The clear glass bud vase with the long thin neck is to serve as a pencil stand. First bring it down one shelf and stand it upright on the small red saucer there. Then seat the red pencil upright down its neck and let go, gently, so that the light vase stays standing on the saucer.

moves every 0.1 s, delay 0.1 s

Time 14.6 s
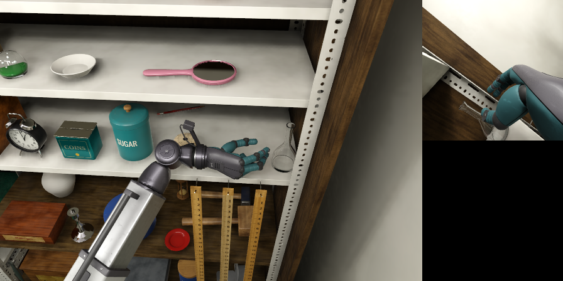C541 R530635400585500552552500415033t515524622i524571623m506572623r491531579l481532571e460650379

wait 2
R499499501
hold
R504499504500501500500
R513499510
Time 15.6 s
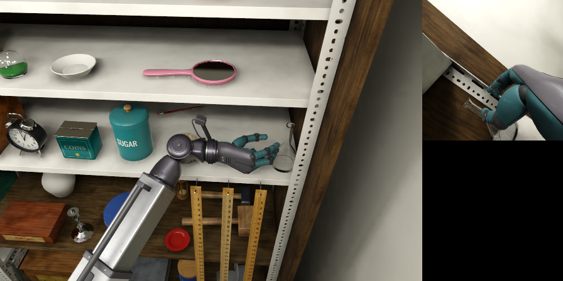C541 R539635405586500551551500414033t515524622i524571623m506572623r491531579l481532571e469649385

R524499516
R518499512
R511499508
hold
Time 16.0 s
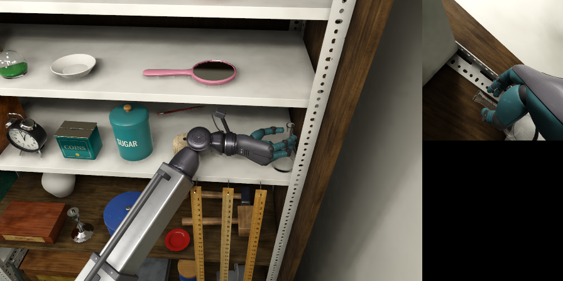C541 R550635412586500551551500414033t515524622i524571623m506572623r491531579l481532571e479649392

hold
hold
hold
Rt500502500i500499500m500499500
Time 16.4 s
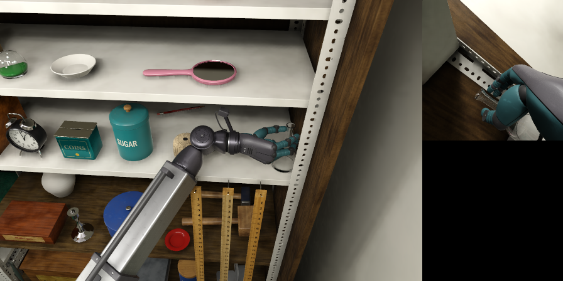C541 R551635413586500551551500414033t515524622i524571623m506572623r491531579l481532571e480649392

Rt500506500i500496500m500496500
hold
Rt500505500i500496500m500496500
Rt500504500i500496500m500496500
Rt500504500i500496500m500496500
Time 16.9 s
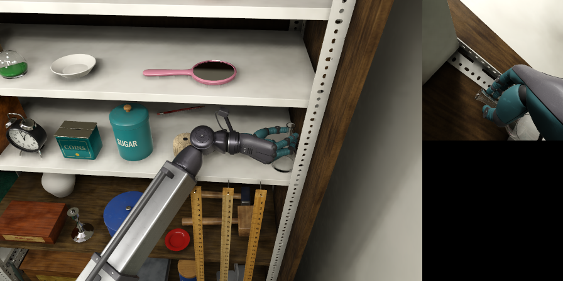C541 R551635413586500551551500414022t515530622i524567623m506567623r491531579l481532571e480649392

Rt500504500i500496500m500496500
Rt500504500i500495499m500496500
Rt500504500m500496500
Rt500499500i500501500m500496500
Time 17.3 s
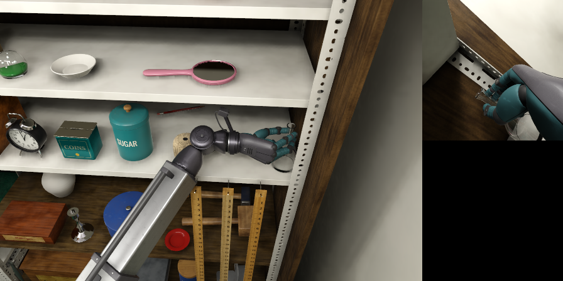C541 R551635413586500551551500414015t515533622i524562623m506563623r491531579l481532571e480649392

Rt500503499m500499500r500500499
Rt501509497i499498500m500498499r500500497l501500498
Rt502516494i499494499m500495497r500499496l502499496
Rt501516494i499493499m500493497r500499496
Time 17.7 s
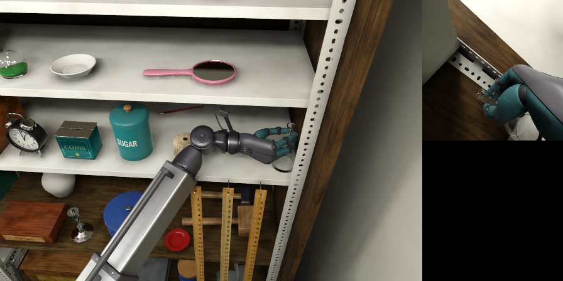C541 R551635413586500551551500414014t515533622i523563623m506562623r492531578l482532570e480649392

Ri499492498m500491496r500499496l502500496
R498496500r500499496l502500496
R498493500r500499496l501500496
R498490500m499492497r500499496l501499496
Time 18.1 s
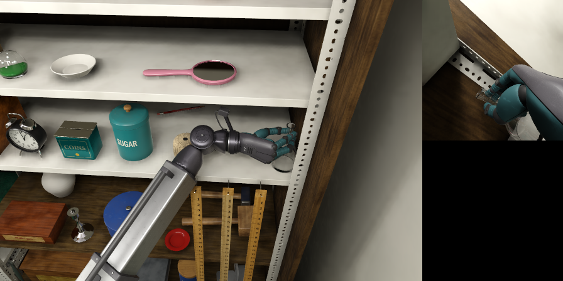C541 R551634413586500551551500414011t515535622i523561623m507562623r492530573l483531564e480648392

R498489501i499494499r500499496l501499496
R498492501t502514495r500499496l501500496
Rr500499496
Rr500499496
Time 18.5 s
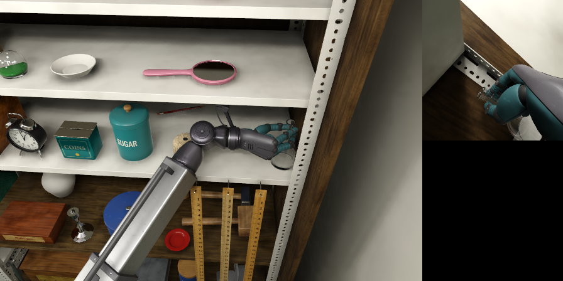C541 R552631413586500551551500414009t514536621i523560622m506560622r492529569l484530559e481645393

Rt503513495r500500496l500501498
R496498499
R488497494500499499500
R477495488500498499500r500500497
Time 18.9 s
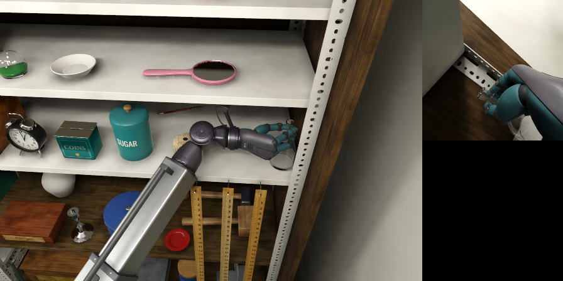C541 R551631412586500552552500414009t515536621i523560622m506560622r492528565l483531556e480645393

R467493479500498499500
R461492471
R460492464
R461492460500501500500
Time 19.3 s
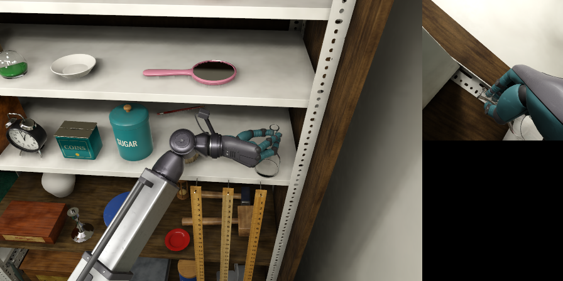C541 R537628402584499554554500416009t515536621i523560622m506559622r492528564l483531556e469645383

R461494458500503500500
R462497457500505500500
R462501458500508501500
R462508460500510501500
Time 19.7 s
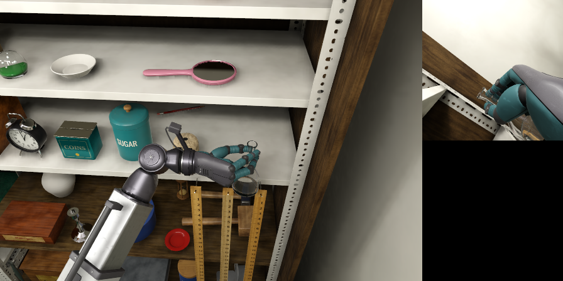C541 R522627384587499549549500413009t515536621i523560622m506559622r492528564l483531556e454644368

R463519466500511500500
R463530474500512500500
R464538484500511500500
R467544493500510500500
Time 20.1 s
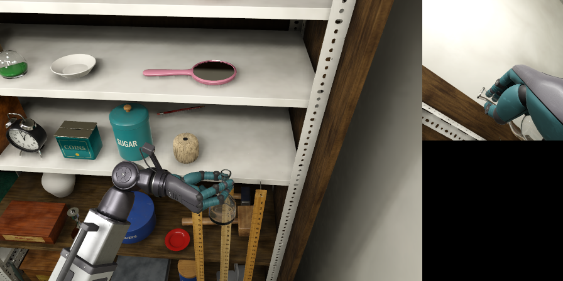C541 R506636369594500535535500406009t515536621i523560622m506559622r492528564l483531556e441652360

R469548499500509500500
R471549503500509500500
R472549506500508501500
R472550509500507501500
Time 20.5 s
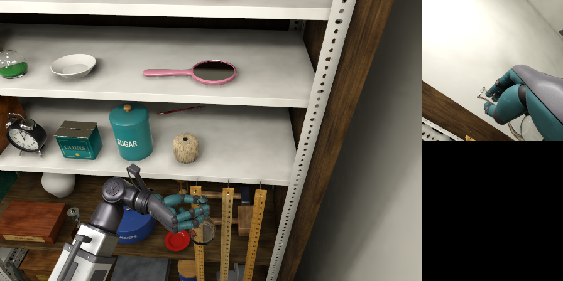C541 R494656368597499523523500403009t515536621i523560622m506559622r492528564l483531556e431669362

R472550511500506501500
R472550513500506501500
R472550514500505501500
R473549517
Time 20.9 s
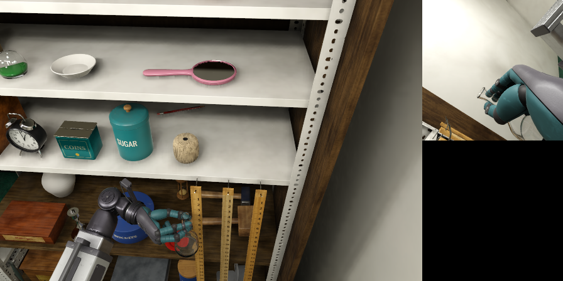C541 R482678372599500515515500401009t515536621i523560622m506559622r492528564l483531556e422687368

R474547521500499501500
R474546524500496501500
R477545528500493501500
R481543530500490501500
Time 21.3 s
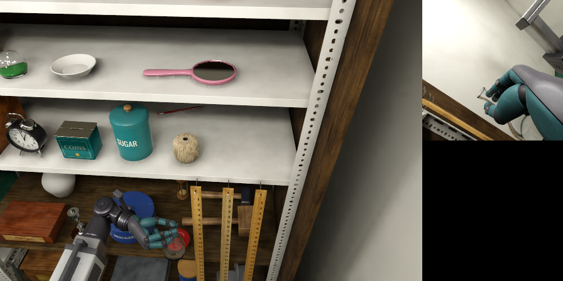C541 R471698380598499517517500402009t515536621i523560622m506559622r492528564l483531556e414703374

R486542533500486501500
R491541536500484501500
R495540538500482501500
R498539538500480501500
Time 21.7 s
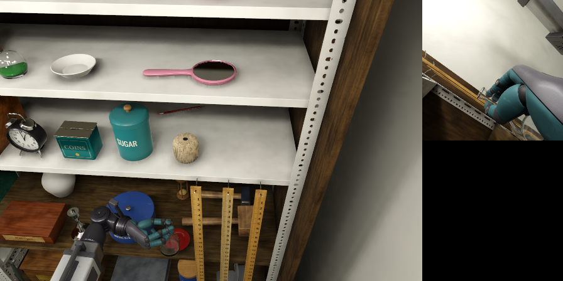C541 R466716395593499536536500407009t515536621i523560622m506559622r492528564l483531556e407718378

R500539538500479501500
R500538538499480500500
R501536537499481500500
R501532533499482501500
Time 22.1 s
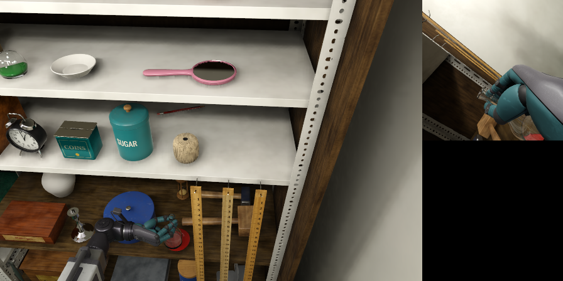C541 R466731410581499559559500419009t515536621i523560622m506559622r492528564l483531556e406731379

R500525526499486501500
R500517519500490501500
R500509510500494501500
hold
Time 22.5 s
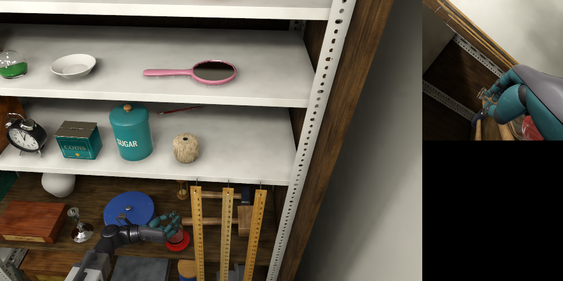C541 R466743422567500574574500433009t515536621i523560622m506559622r492528564l483531556e408741380

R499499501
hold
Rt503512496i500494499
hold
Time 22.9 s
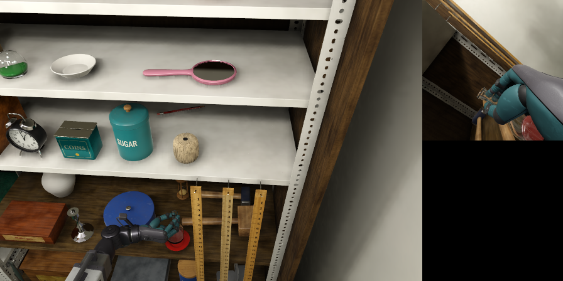C541 R466743423566500575575500434009t515536621i523560622m506559622r492528564l483531556e408741380

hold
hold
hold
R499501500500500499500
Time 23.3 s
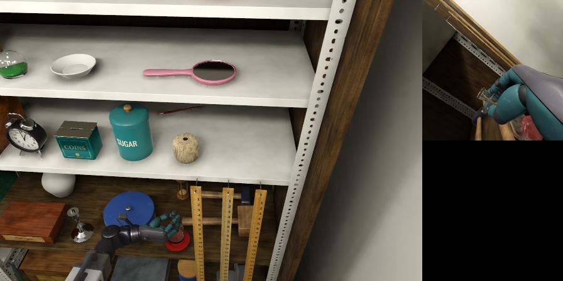C541 R466743423566500575575500434009t515536622i524559622m506559622r492528564l483531556e408741380

R499503499501500499500
R499504498502500499500
R499504497503500499500
R499504497503500498500
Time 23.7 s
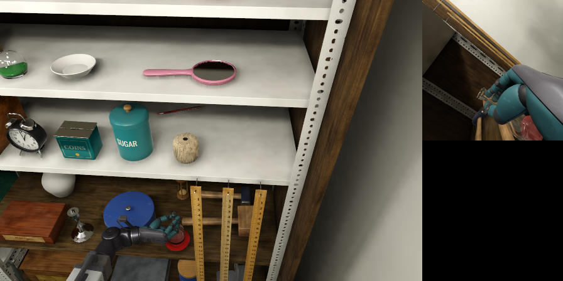C541 R466744422566498575575501434008t515536622i524559622m506559622r492528564l483531556e409742379

R499504497
R499504498501500499500
R499505500
R499504501
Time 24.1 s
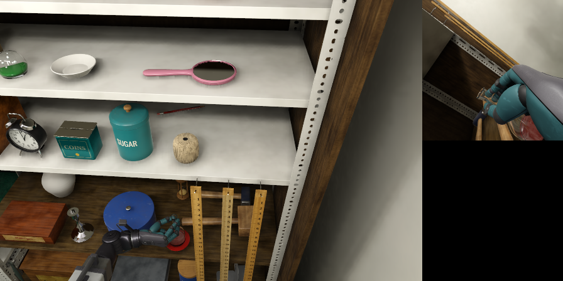C541 R466746421566494575575501434008t515536622i524559622m506559622r492528564l483531556e409745378

R498504501
R498503500
R499503501
R499504501
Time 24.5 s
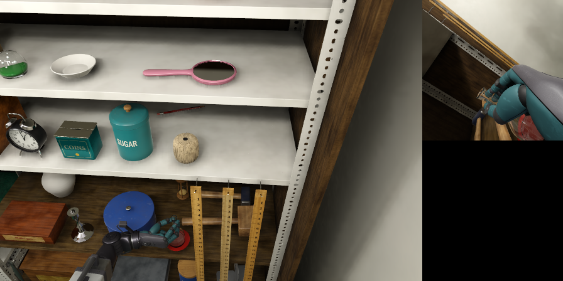C541 R466748421566494575575501434008t515536622i524559622m506559622r492528564l483531556e409747378

R499504501
R499499501
Rt501514495i499493498
hold
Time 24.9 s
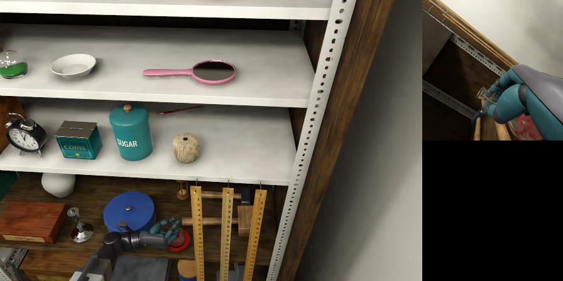C541 R466748421566494575575501434007t516536621i524559622m506558622r492528564l483531556e409747378

hold
hold
hold
Rt501507498i499496499m500497499r500500499
Rt500501500i500499500m500499500r500500499
